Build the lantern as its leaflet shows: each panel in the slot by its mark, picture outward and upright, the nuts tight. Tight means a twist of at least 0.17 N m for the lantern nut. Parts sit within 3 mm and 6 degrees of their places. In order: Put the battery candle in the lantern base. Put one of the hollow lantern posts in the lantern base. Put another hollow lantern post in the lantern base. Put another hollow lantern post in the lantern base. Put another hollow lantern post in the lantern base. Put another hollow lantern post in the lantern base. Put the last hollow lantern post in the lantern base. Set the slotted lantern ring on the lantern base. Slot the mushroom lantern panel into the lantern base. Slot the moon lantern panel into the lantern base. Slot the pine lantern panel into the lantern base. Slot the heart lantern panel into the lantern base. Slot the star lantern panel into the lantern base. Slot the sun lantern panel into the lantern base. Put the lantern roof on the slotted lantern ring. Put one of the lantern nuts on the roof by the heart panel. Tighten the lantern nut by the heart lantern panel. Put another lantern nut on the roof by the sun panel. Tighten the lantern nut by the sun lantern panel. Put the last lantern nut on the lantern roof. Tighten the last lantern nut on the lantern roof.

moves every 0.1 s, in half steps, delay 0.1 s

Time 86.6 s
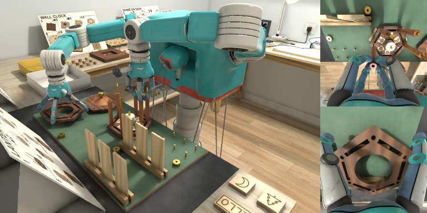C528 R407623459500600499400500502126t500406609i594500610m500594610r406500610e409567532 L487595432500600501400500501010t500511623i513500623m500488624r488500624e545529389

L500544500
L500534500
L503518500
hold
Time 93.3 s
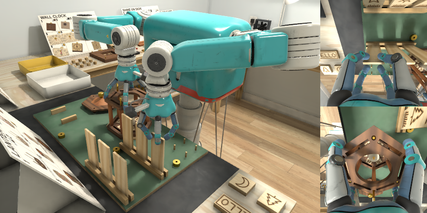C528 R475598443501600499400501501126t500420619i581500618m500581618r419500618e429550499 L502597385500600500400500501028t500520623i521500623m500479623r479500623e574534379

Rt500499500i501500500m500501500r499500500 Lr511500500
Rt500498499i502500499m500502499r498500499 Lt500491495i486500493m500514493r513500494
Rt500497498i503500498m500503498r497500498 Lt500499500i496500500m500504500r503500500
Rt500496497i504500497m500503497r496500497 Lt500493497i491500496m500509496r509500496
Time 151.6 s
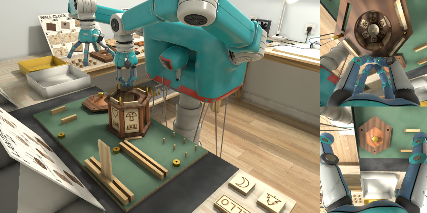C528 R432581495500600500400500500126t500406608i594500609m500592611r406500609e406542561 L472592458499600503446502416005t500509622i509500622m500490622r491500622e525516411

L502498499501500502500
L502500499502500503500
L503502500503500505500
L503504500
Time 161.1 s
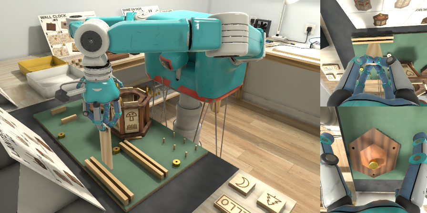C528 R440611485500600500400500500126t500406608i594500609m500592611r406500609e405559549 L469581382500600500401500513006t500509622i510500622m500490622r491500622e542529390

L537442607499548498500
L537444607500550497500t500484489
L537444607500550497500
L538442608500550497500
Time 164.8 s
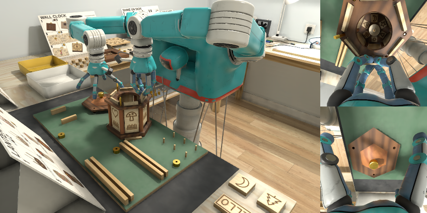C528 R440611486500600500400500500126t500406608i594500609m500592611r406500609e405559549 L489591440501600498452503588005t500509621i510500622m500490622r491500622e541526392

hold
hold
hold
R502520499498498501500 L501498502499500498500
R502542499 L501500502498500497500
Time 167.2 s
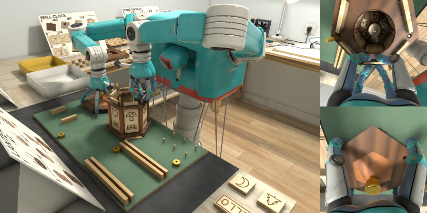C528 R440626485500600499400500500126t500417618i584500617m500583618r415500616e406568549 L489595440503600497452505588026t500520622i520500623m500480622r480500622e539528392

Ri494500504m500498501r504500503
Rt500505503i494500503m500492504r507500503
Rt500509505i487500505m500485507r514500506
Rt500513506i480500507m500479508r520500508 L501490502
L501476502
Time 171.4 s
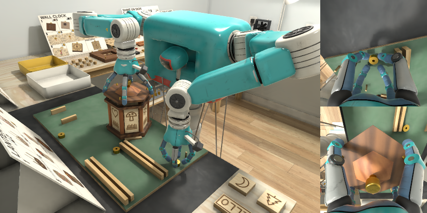C528 R475594443500600500400500502126t500419618i580500618m500580619r419500618e429547498 L516626393500600500476500403030t500522623i522500623m500478623r478500623e578538378

hold
L501496502
R501498502t500507503i484500506m500486506r514500506 Lt500497500i496500500m500504500r505500500
Rt500502501i495500502m500496502r505500502 Lt500496500i495500500m500505500r506500500
Rt500499500i501500500m500501500r499500500 Lt500496501i495500500m500505500r506500500
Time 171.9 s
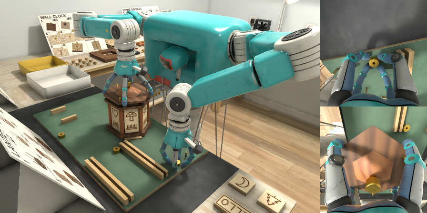C528 R475594443500600500400500502126t500419618i581500618m500581618r419500618e429547499 L516626393500600500476500403027t500520623i520500623m500480623r480500624e578538378

Rt500498499i502500499m500502499r498500499 Lt500496501i495500500m500505500r506500500
Rt500497498i503500498m500503498r497500498 Lt500495500i495500500m500505500r506500500
Rt500496497i503500497m500504497r496500497 Lt500498500i499500500m500506500r501500500
Rt500490492i511500493m500511492r490500493 Lt500496498i495500497m500505497r506500497
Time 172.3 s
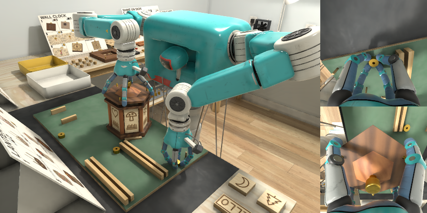C528 R475594443500600500400500502126t500415616i584500616m500584617r416500616e429548499 L516626393499600500476500403019t500517624i517500624m500484624r484500624e578538378

Lt500493496i490500494m500509494r511500494
Ri507500495 Li490500495m500508495r510500495
hold
R503492500
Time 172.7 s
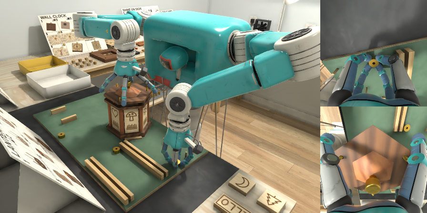C528 R475594443500600500400500502126t500406609i593500610m500593610r407500610e429548498 L516627393500600500476500403017t500516623i515500623m500485623r485500623e578538378

R503472500
R495452503500496500500 L500492503
R468448513500476500500 L495472506500496500500
R438456527500452500500 L483448514500490500500
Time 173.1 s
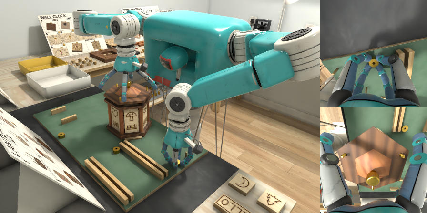C528 R474588443500600500400500498126t500406609i593500610m500594609r406500610e428544500 L516626394500600500476500403017t500516623i515500623m500485623r485500623e578537379

R413470537500432497500 L457428533500478500500
R396484544502418499500 L432418553500466500500e439460514
R388490546500412500500e447496577 L421416561499460498500e422454521
R388492546500412500500e455480579 L419414562499458498500
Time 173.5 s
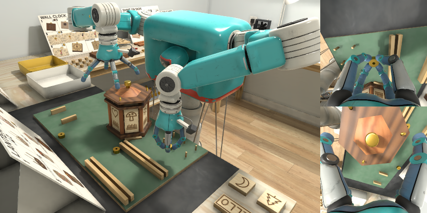C528 R454583451500600500415500448126t500406609i593500610m500594609r406500610e417544515 L505611402500600500495500400017t500516623i515500623m500485623r485500623e567529382

R392490545500412500500 L422414563500458500500
R392490545500412500500 L419414562500458500500
R389494544500412500500 L419416562500458500500
R394492544500414500500 L419416562498458501500
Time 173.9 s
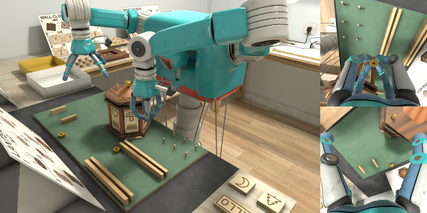C528 R430581461500600500464500407126t500406609i593500610m500594609r406500610e409544530 L488593415501600500526500404017t500516623i515500623m500485623r485500623e551520390

R413490537500428500500 L421418561500456503500
R436492528500446500500 L427430559501460502500
R466496514500470500500 L453484538500474500500
R489498505 L483536514
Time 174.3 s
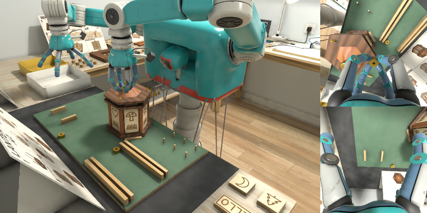C528 R413580468501600500511500401126t500406609i593500610m500594609r406500610e407545538 L471578428500600500554500416017t500516623i515500623m500485623r485500623e537514400

L500538500
hold
hold
hold
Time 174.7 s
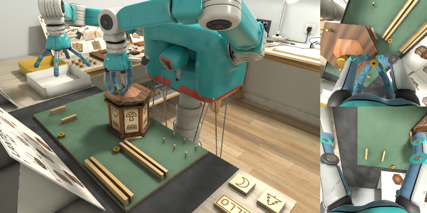C528 R412580468500600500512500401126t500406609i593500610m500594609r406500610e407545538 L471584428500600499555499417017t500516623i515500623m500485623r485500623e536516400

L502498499
hold
hold
R503498500 L503498500
hold
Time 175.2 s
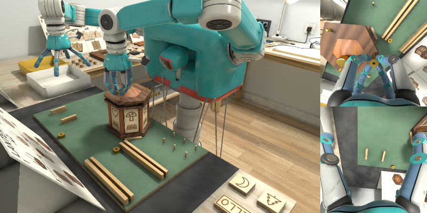C528 R412580468500600500512500401126t500406609i593500610m500594609r406500610e407545538 L471584428500600500555499417017t500516623i515500623m500485623r485500623e536517400

Li492500497
L501498502
R501496502
Rt500508506i491500506m500491506r508500505 L501502502
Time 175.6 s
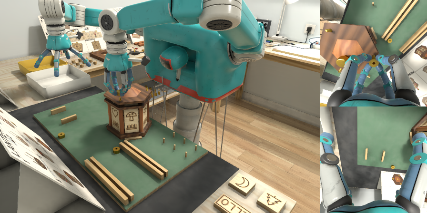C528 R412581468500600500512500401126t500406609i593500610m500594609r406500610e407545538 L471585428500600500555499417017t500516623i515500623m500485623r485500623e536517400

Rt500512509i488500509m500488509r511500508 L500508503
Rt500512509i488500508m500489508r511500507 L500512503
Rt500512508i488500508m500490507r511500507 L500512503
Rt500511506i486500506m500485506r514500507 L501506502
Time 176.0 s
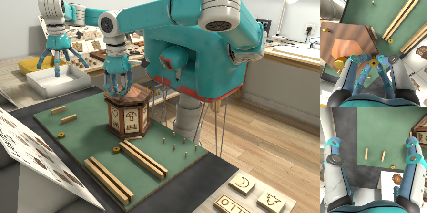C528 R412581467500600500512500401126t500418618i582500618m500583617r417500617e407545538 L470587428500600500555499417017t500516623i515500623m500485623r485500623e535518400

Rt500510504i487500504m500484505r512500505
Rt500508502i488500502m500487503r511500503 L501498502
Rt500505501i487500501m500489501r511500501
Rt500504500i487500500m500487500r513500500
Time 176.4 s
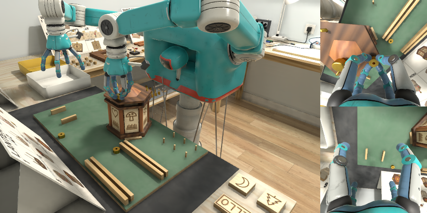C528 R412581467500600500512500401123t500431623i566500623m500566623r431500623e407545538 L470588428500600499555499417017t500516623i515500623m500485623r485500623e535518400

Rt500504500i488500500m500488500r512500500
Rt500509500i488500500m500488500r512500500
Rt500510500i488500500m500488500r513500500
Rt500510500i488500500m500488500r513500500 L500496503
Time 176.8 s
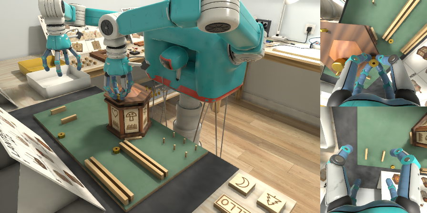C528 R412581467500600500512500401100t500439623i551500623m500552623r446500623e407545538 L470588428500600500555499417017t500516623i515500623m500485623r485500623e535518400

Rt500509500i488500500m500488500r512500500
Rt500509500i488500500m500488500r512500500
Rt500510500i488500500m500488500r512500500
Rt500510500i488500500m500488500r512500500
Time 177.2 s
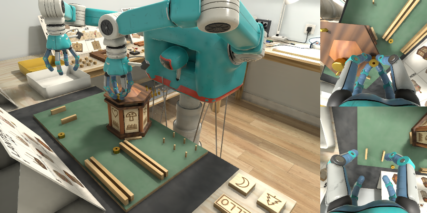C528 R412581467500600500512500401074t500451623i537500623m500538623r461500623e407545538 L470588428500600500555499417017t500516623i516500623m500485623r485500623e535518400

Rt500510500i488500500m500488500r512500500
Rt500512500i495500500m500490500r512500500 L501498502
Rt500512500i494500500m500494500r505500500 L501502502
Rt500513500i496500500m500496500r505500500 L501504502500508500500
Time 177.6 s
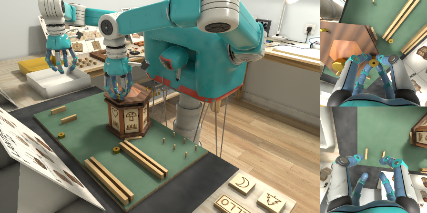C528 R412580467500600500512500401047t500465624i526500623m500525623r475500623e407545538 L470588428500600499555499417017t500516623i516500623m500486623r485500623e535518400

Rt500508500i498500500r502500500 L501504502500530500500i491501496m501507497
Rt500504499i492500498m500492498r509500498 L501500502500558500500
Rt500505500i499500500m500499500r501500500 L501498502500586500500
Rt500504498i495500498m500496498r504500498 L501498502500604500500
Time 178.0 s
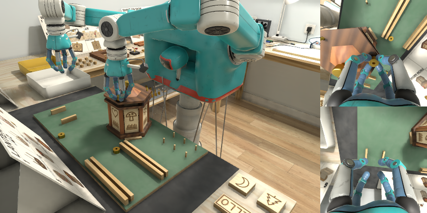C528 R412580467500600500512500401032t500475623i520500623m500519623r480500623e407545538 L470589428500600499527499404017t500516623i516500623m500486623r485500623e535521398

Rt500501500i502500501m500503501r498500501 L501498502500610500500
Rt500501501r498500501 L500496503500610500500
Rt500501501m500503501 L500496503500612500500e498516494
Rt500501500i501500500 L500496503501612502500
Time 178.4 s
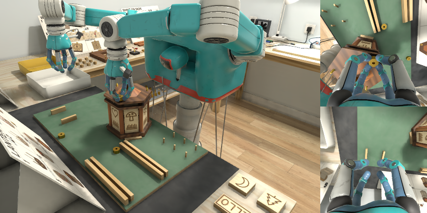C528 R412581467500600500512500401030t500477623i521500623m500521623r479500623e407545538 L471589428500600499449500414016t500516623i516500623m500486623r486500623e535526396

L500496503501612502500
L500496503500612500500i491501496m501507497r508501496
L500496503500614500500i491501496m501507497r508501496
L500496503500612500500i491501496m501508497r508501496
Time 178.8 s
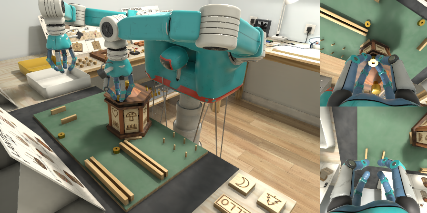C528 R412580467500600500512500401030t500478623i521500623m500522623r479500623e407545538 L471589428500600500402500480016t500515623i516500623m500485623r486500623e535530394

L500496503500612500500i490501496m502508497
L500496503500612500500i490501495m502508496r508501496e496514498
L500496503501612502500m502509496
L500496503501614502500t500496498m502509496
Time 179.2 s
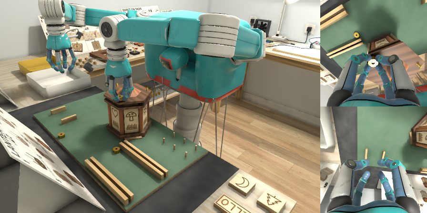C528 R412581467500600500512500401030t500478623i521500623m500522623r479500623e407545538 L471589428500600500419500559016t500515623i516500623m500485623r486500623e534533393

L500498503500612500500m502508496
L498496504500610500500m502508496
L500496503500610500500m502508496
L500496503500612500500m502509496e496508501
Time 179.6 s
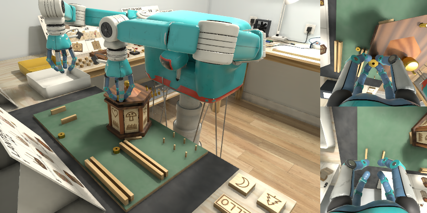C528 R412580467500600500512500401030t500478623i521500623m500522623r479500623e407545538 L470589428500600501489499599016t500515623i515500623m500485623r486500623e534537392

L501496504500612500500m502509496
R501498502 L499496506500612500500m502508496
L499496506502612499500m502508496
L501496504502612499500m502508496
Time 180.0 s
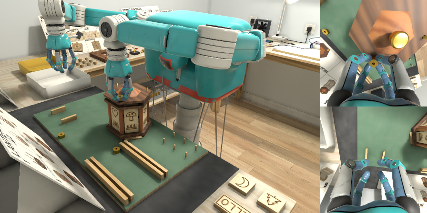C528 R412581467500600500512500401030t500478623i521500623m500522623r479500623e407545538 L471589428500600500566500575016t500515623i515500623m500485623r485500623e533539392

L501498504500614500500m502508496
L501498504500614500500m502508496
L501496504500612500500m502508496
L499496506500596500500m502508496
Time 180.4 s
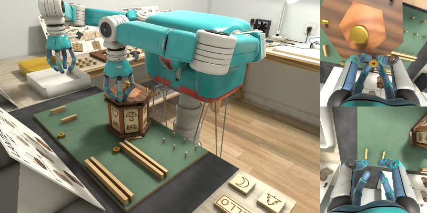C528 R412581467500600500512500401030t500478623i521500623m500522623r479500623e407545538 L471589428501600500600499502016t500515623i515500623m500485623r485500623e533542392

L501496504500554500500i491500496m502508497
L501496504m502508497
Lm502507497
Lm502508496
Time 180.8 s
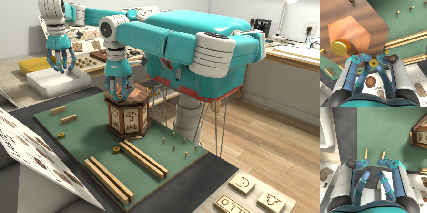C528 R412581467500600500512500401030t500478623i521500623m500522623r479500623e407545538 L470589428500600499595500468016t500515623i515500623m500486623r485500623e533543392

L501496504500498500500t500497499i495500498m501505498r506500498
L501496504500492500500t500499500i499500500m500501500r501500500
L501496504500480500500t500501500i501500500m500499500r499500500
L501498504500462500500t500502500i502500500m500497500r498500500e501488502
L501498504500440500500t500503499i504500499m500496499r497500499
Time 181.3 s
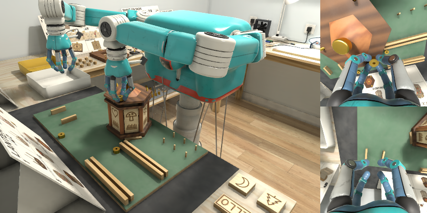C528 R412581467500600500512500401030t500478623i521500623m500522623r479500623e407545537 L470589428500600500598500478019t500517623i516500623m500485623r483500624e533542392

L501496502500412500500i503500500m500497500
L503496500500394500500
L503498500500388500500
L501498502500386500500i501500500m500499500r499500500
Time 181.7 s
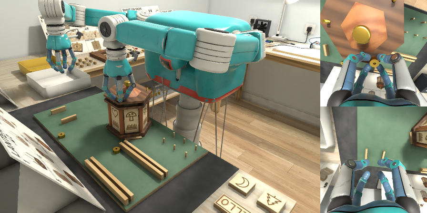C528 R412581467500600500512500401030t500478623i521500623m500522623r479500623e407545537 L470589428501600500590499543024t500520622i519500623m500482623r481500623e533540392

L501498502500384500500m500498500
L501496502498386501500
L503496500498386501500
L503496500500384500500t500501501i501500500
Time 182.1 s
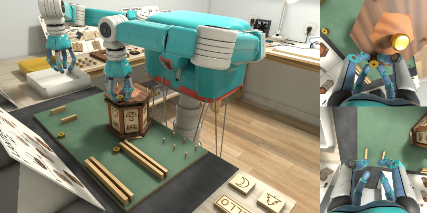C528 R412581467500600500512500401030t500478623i521500623m500522623r479500623e407545537 L470589429500600500527500596026t500520622i519500623m500480623r480500623e534537392

L501498502500386500500e504482502
L501498502498386501500
L501496502498386501500
L501496502500386500500
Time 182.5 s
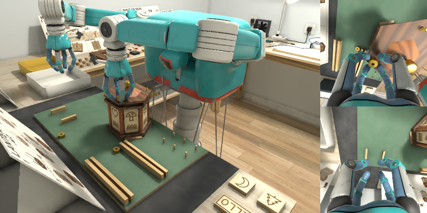C528 R412581467500600500512500401030t500478623i521500623m500522623r479500623e407545538 L470589429500600500445500584027t500521623i520500623m500480623r480500623e534534393

L501496502500388500500
L501498502500388500500
L501498502498388501500
L501496502498386501500e501474509
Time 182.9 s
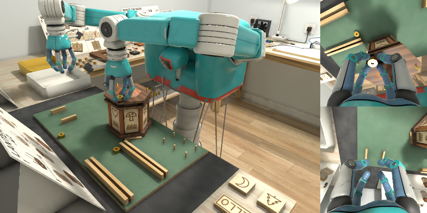C528 R412581467500600500512500401030t500478623i521500623m500522623r479500623e407545537 L470589429500600500401499515027t500521623i520500623m500480623r480500623e534531394

L503496500500384500500
L501496502500386500500
L501498502500386500500
L501496502500386500500
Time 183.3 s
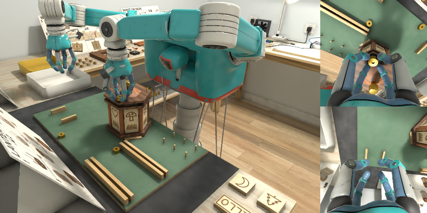C528 R412581467500600500512500401030t500478623i521500623m500522623r479500623e407545537 L470589429500600500423500436027t500521623i520500623m500480623r480500623e535526396

L503496500500386500500
L500496500498386501500
L501498502500386500500
L501498502500386500500e500474514
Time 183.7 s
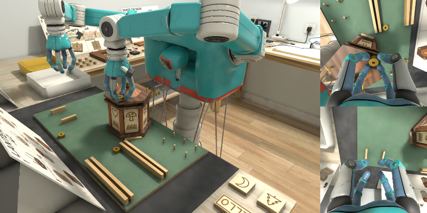C528 R412581467500600500512500401030t500478623i521500623m500522623r479500623e407545537 L470589428500600499498499400027t500521623i520500623m500480623r480500623e535522397

L503498500500384500500
L501496502500402500500
L501496502500446500500
hold
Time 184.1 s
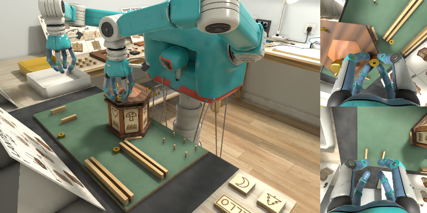C528 R412581467500600500512500401030t500478623i521500623m500522623r479500623e407545537 L470589429500600500566500425027t500521623i520500623m500480623r480500623e535518400

hold
L501498502500506500500t500497500i498500500m500502500r502500500
L501498502500516500500t500494500i496500500m500504500r505500500
L501496502500532500500i496500500m500504500
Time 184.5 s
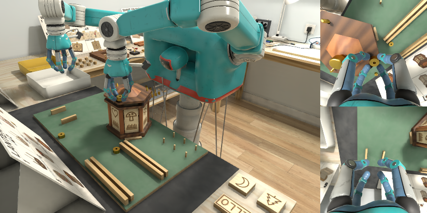C528 R412581467500600500512500401030t500478623i521500623m500522623r479500623e407545537 L470589428500600500566500425025t500519623i519500623m500481623r481500623e535518400

L501496502500550500500t500500499i496500500m500505500r505500500
L501498502500578500500i496500500m500505500r505500500
L501498502500602500500i495500500m500505500r501500500
L501498502500612500500i500500499m500505500
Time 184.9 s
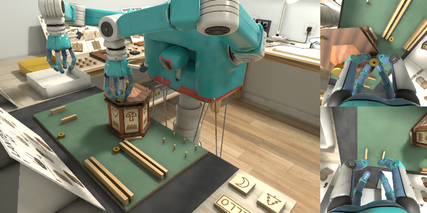C528 R412581467500600500512500401030t500478623i521500623m500522623r479500623e407545537 L470589428500600500525500403019t500519623i516500624m500486623r485500624e535522398

L501498502500614500500t500498499i496500498m500503498r506500497
L500498500500614500500t500494498i491500495m500507496r511500495
L502498499500614500500t500495498i492500496m500504497r507500497
L502498499501616502500i490500496m500505497r506500497
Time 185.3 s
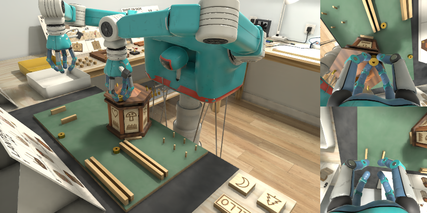C528 R412581467500600500512500401030t500478623i521500623m500522623r479500623e407545537 L470589429500600500444500417017t500518623i517500623m500487623r487500623e535527396

L500496500501616502500t500495498m500506497r507500497e500516493
L500496500500614500500m500507497r508500497
L498498501498614501500
L498498501501614502500m501508496
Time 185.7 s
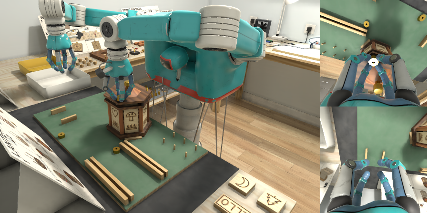C528 R412581467500600500512500401030t500478623i521500623m500522623r479500623e407545538 L471589428500600500401500487017t500517623i517500623m500487623r486500623e535530394

L497498502501614502500m501508496
L497498502500612500500
L497498502500614500500
L498498504500614500500
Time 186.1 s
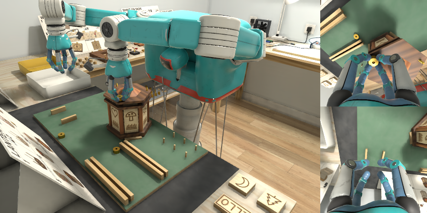C528 R412581467500600500512500401030t500478623i521500623m500522623r479500623e407545538 L471589428500600500425500566017t500517622i516500623m500487623r486500623e534535393

L498498504501614502500e497508500
L497498507503614500500
L497498507502616499500i490500495m501508496
L499498508500616500500m501508496r509500496
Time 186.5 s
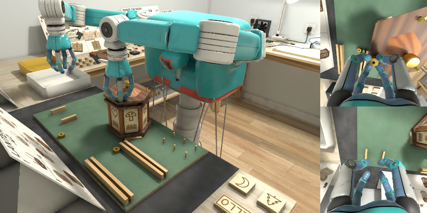C528 R412581467500600500512500401030t500478623i521500623m500522623r479500623e407545537 L471589428500600501499499600017t500517623i516500623m500487623r486500624e534537392

L499498508500616500500m501508496
L499498508502614499500m501508496
L500500507502614499500m501508497
L500500507503616500500m502507497
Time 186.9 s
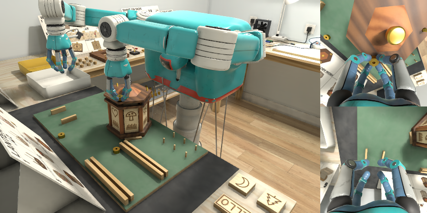C528 R412581467500600500512500401030t500478623i521500623m500522623r479500623e407545537 L470589428501600500574499567017t500518623i516500623m500487623r486500624e533540392

L502498506501616502500m502507497
L502498506500616500500m502507497
L502498506500608500500m502507497
L503498505500568500500m502507497
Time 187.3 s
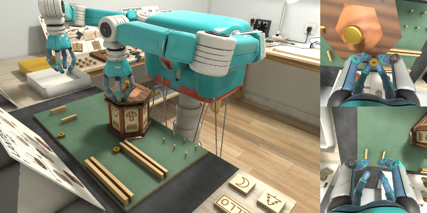C528 R412581467500600500512500401030t500478623i521500623m500522623r479500623e407545537 L470589428500600500599500488017t500518623i516500623m500487623r486500624e533543392

Lm502507497
Lm502507496
Lm502507496
Lt500496498i493500497m501505497r506500497
L502498503502494499500t500499499i497500499m500502499r502500499
